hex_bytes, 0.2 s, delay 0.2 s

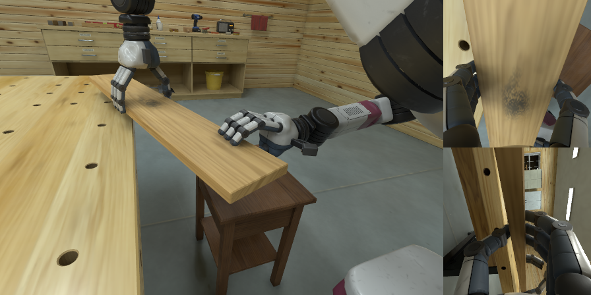R 31 194 377, -88 -1 -48, 0 -100 0, 14, tips 0 -15 144, 23 16 146, 0 16 146, -23 16 146. L -194 186 587, 1 100 1, 78 -1 62, 114, tips 0 67 146, 23 -65 147, 0 -65 147, -23 -65 147. Camera 979, 3 47 88, 100 -6 0

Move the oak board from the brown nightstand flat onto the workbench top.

7B377593D7FF85B7FEFFE8008008008008008008008008008008008008756558818087F97A3374800800800800800800800800800800800800
